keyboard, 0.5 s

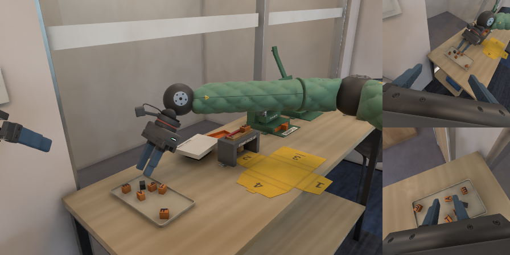R -143 386 684, -48 80 -36, -59 0 81, 32. L -298 179 424, 15 63 76, 97 4 -22, 110. Camera 478, -2 37 93, 100 4 0

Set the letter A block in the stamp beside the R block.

R> a8 f36 s6
